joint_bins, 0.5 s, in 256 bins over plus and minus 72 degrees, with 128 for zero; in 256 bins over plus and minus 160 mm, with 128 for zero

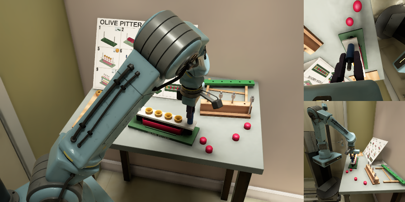R joints 33 37 49 111 -52 58 -93, 526 12 115, 0 0 -100, -92 -39 1, 19. Torso joints 523. Base. Camera -27 -457 736, 50 60 -62, 75 -66 -3

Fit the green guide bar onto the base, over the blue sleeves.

128 128 128 128 128 127 129 120 128 128 128 128
